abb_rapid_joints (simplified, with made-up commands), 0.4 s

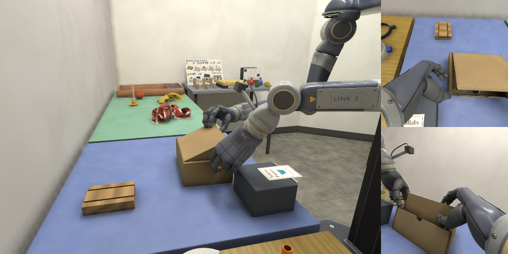R joints 27 16 -31 68 115 -34 -87, 613 -83 112, 55 65 -52, 63 9 77, 30, tips 17 27 124, 24 71 125, 6 74 124, -10 42 58, -22 41 53. L joints 31 61 -80 64 59 -51 65, 629 88 80, -9 -59 -81, -91 -29 31, 36, tips 15 -21 125, 23 -72 126, 6 -72 125, -10 -40 66, -22 -39 59. Torso joints 580. Base. Camera 832 635 374, -18 -93 -32, -98 19 -1
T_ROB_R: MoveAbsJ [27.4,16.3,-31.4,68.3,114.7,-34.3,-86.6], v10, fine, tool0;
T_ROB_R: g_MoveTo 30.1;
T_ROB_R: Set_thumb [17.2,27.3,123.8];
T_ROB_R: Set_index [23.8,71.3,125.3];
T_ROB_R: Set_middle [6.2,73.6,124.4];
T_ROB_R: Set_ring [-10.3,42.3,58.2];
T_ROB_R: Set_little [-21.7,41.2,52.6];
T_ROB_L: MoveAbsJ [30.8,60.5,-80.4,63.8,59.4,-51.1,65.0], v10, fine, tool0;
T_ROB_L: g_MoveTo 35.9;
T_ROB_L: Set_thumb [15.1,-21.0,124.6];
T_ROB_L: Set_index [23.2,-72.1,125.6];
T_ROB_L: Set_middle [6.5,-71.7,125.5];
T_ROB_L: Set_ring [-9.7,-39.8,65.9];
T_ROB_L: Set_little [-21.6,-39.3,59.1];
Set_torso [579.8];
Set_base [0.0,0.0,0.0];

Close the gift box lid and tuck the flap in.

T_ROB_R: MoveAbsJ [35.4,17.5,-41.2,75.1,95.4,-30.6,-59.1], v100, fine, tool0;
T_ROB_R: g_MoveTo 29.8;
T_ROB_R: Set_thumb [16.3,26.8,123.8];
T_ROB_R: Set_index [23.6,69.0,125.3];
T_ROB_R: Set_middle [6.2,73.7,123.9];
T_ROB_R: Set_ring [-9.8,41.5,59.1];
T_ROB_R: Set_little [-20.9,40.6,53.6];
T_ROB_L: MoveAbsJ [30.6,59.9,-81.0,63.6,57.9,-50.2,65.6], v20, fine, tool0;
T_ROB_L: g_MoveTo 21.1;
T_ROB_L: Set_thumb [9.0,-31.8,121.6];
T_ROB_L: Set_middle [6.4,-71.0,125.4];
T_ROB_L: Set_ring [-9.8,-39.8,65.5];
T_ROB_L: Set_little [-21.4,-39.3,58.5];
Set_torso [578.9];
Set_base [0.1,-0.1,0.0];
